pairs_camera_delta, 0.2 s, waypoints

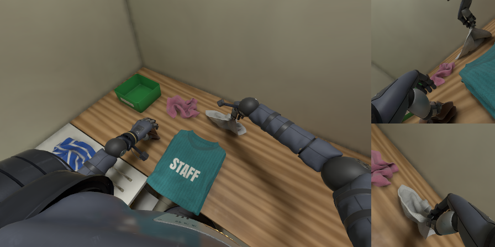R 249 -32 761, 0 58 81, 27 -78 56, 0, tips 17 38 125, 21 53 126, 5 50 126, -12 46 122, -28 49 109. L -163 43 726, 14 21 97, -46 88 -12, 35, tips 15 -22 124, 21 -72 126, 4 -72 125, -12 -72 122, -27 -75 109. Base. Head 20 54. Camera 749, 0 -58 -81

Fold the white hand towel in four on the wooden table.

R: position x=+2 y=-5 z=-7 rotation rx=-0.1 ry=-0.1 rz=+0.0 thumb thumb_x=+4 thumb_y=+41 thumb_z=-23 index index_x=-2 index_y=-25 index_z=-12 middle middle_x=+0 middle_y=-11 middle_z=-6 little little_x=+0 little_y=+0 little_z=+0 | L: position x=+1 y=+0 z=+0 rotation rx=+0.3 ry=+0.3 rz=-0.2 grip=+1 thumb thumb_x=+0 thumb_y=+0 thumb_z=+0 index index_x=+0 index_y=+0 index_z=-1 middle middle_x=+0 middle_y=+0 middle_z=+0 ring ring_x=+0 ring_y=+0 ring_z=+0 little little_x=+0 little_y=+0 little_z=+0 | base forward=+0 left=+0 turn_left=+0.0 | head pan=+1.0 tilt=+0.0
